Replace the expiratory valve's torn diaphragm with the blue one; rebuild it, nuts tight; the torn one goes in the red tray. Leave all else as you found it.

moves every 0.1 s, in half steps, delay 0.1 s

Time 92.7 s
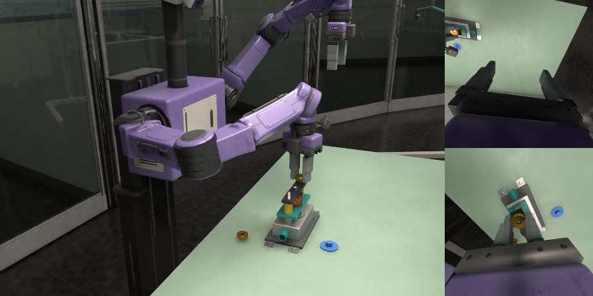C520 R554621511500600500577500436027e489582460 L590556575500600500548500588094e548533641

hold
hold
R499498499500498500500
hold
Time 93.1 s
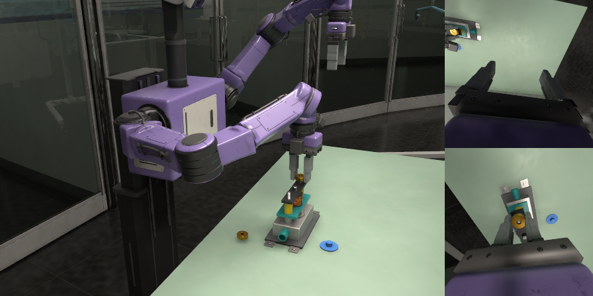C520 R554621511500600500586500448027e489583460 L590556575500600500548500588094e548533641

hold
hold
R497498500500546500510
R497498500500594500500e492466497
R499498501500636500500
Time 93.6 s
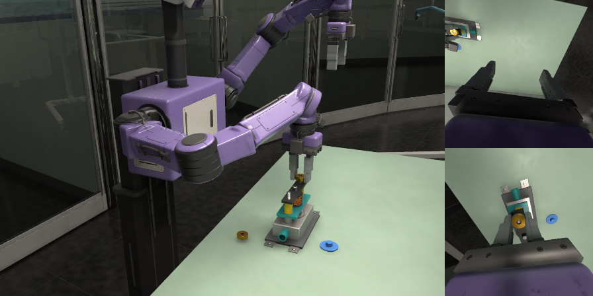C520 R554621511500600500585500447038e489583460 L590556575500600500548500588094e548533641

R500500500500654500500e490446501
R501500501500660500500
R500500500500664500500e487442504
R500500500501664499500
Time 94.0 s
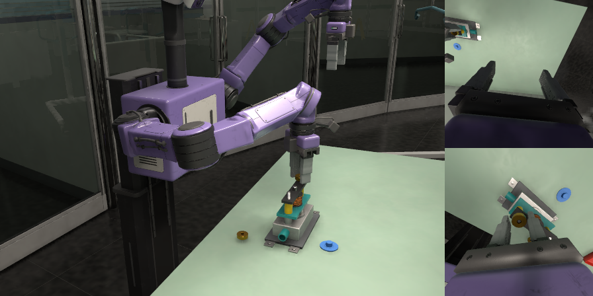C520 R554621511500600500529500404037e487575460 L590556575500600500548500588094e548533641

R500498500501664499500e488444508
R500498500500664500500
R500498500500664500500e490442515
R500500500500664500500
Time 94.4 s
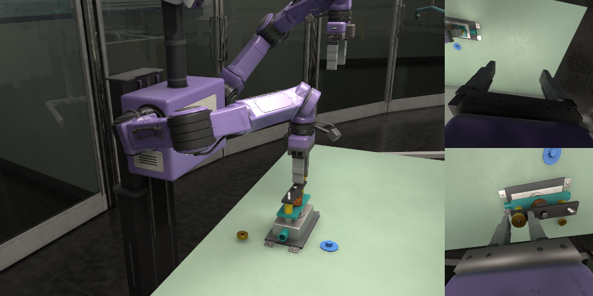C520 R554621511500600500449500414037e486566461 L590556575500600500548500588094e548533641

R501500499500664500500e488444519
R499500499500664500500
R500500500500666500500e489442527
R500498500500666500500
